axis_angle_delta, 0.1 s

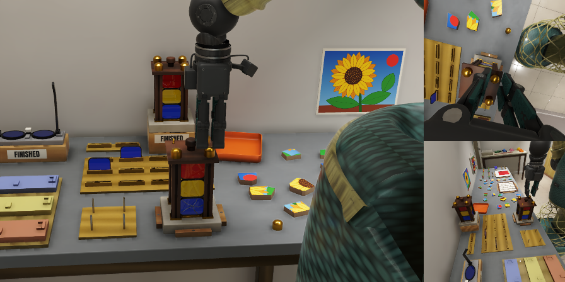R 524 197 995, -1 0 -100, -100 9 1, 24. Base. Camera -481 383 1426, 90 -17 -40, -17 -98 3

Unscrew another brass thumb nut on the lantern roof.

position: -0.1 0.0 -1.3; rotation: 0.00 0.00 -1.00 12.0
